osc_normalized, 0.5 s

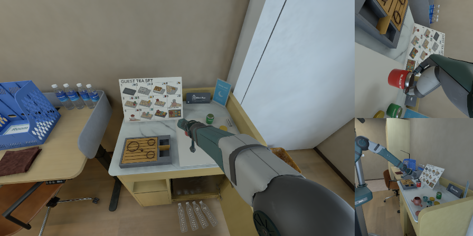R 282 637 144, 62 29 -73, -42 91 0, 25, tips 15 19 124, 15 72 125, 6 45 63. Base. Head 60 45. Camera -19 244 695, 35 62 -70, 87 -50 0

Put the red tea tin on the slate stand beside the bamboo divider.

[-0.716, -0.071, -0.017, 0.000, -0.001, 0.267, 0.80, 0.000, 0.000, 0.000, 0.000, 0.000, 0.000, 0.000, 0.000, 0.000, 0.000, 0.000, 0.000, 0.000, 0.000]
